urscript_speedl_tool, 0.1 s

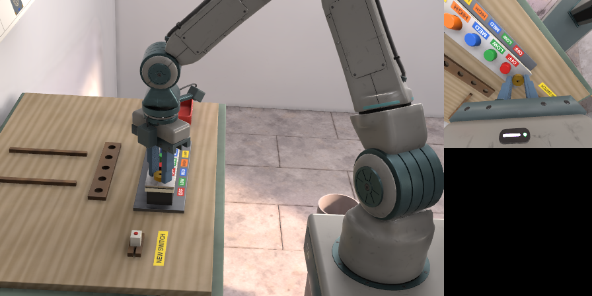R -81 701 1117, 0 100 0, 75 0 -66, 25. Base. Camera 1661, 3 50 87, 100 -5 0

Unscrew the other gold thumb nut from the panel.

speedl(in_tool([0.000, 0.000, 0.000, 0.00, 0.00, -2.20]), a=5)
rq_move(255)
set_base([0.000, 0.000, 0.00])
